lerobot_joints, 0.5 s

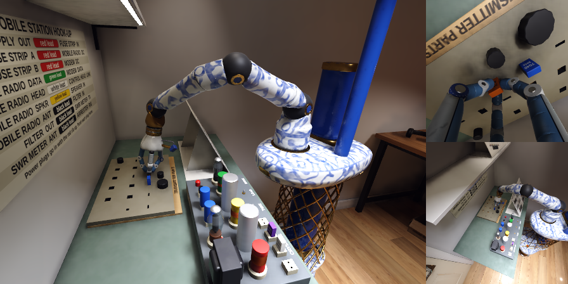R joints -5 60 -46 82 61 53 -75, 617 -200 47, 21 4 -98, 94 26 21, 12, tips 0 -14 146, 12 7 146, -12 7 147. Torso joints 577. Base. Camera 756 566 497, -45 -80 -40, -88 48 3
{"j1.pos": -4.7, "j2.pos": 60.1, "j3.pos": -45.5, "j4.pos": 81.9, "j5.pos": 60.6, "j6.pos": 52.9, "j7.pos": -75.0, "grip.pos": 9, "thumb_x.pos": 0.0, "thumb_y.pos": -14.1, "thumb_z.pos": 146.4, "index_x.pos": 12.0, "index_y.pos": 6.9, "index_z.pos": 146.3, "middle_x.pos": -12.3, "middle_y.pos": 7.3, "middle_z.pos": 147.1, "t1.pos": 577.3, "forward.pos": 0.0, "left.pos": 0.0, "turn_left.pos": 0.0}

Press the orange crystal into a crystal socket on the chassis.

{"j1.pos": -7.4, "j2.pos": 55.5, "j3.pos": -47.5, "j4.pos": 83.8, "j5.pos": 57.4, "j6.pos": 55.0, "j7.pos": -72.4, "grip.pos": 0, "thumb_x.pos": 0.0, "thumb_y.pos": 4.9, "thumb_z.pos": 136.4, "index_x.pos": -9.8, "index_y.pos": -6.0, "index_z.pos": 131.1, "middle_x.pos": 12.0, "middle_y.pos": -7.1, "middle_z.pos": 129.3, "t1.pos": 577.3, "forward.pos": 0.1, "left.pos": -0.1, "turn_left.pos": 0.0}
